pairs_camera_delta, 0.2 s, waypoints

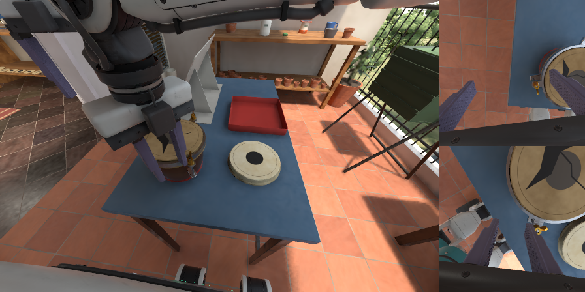R -103 44 311, 0 69 72, 70 -52 50, 45. L -297 -136 361, 0 69 72, 100 -7 7, 128. Base. Head 8 46. Camera 405, 0 -69 -72

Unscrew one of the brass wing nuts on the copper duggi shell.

R: position x=+16 y=+7 z=-7 rotation rx=+0.0 ry=+0.1 rz=+0.0 | L: position x=+0 y=+0 z=+0 | base forward=+0 left=+0 turn_left=+0.0
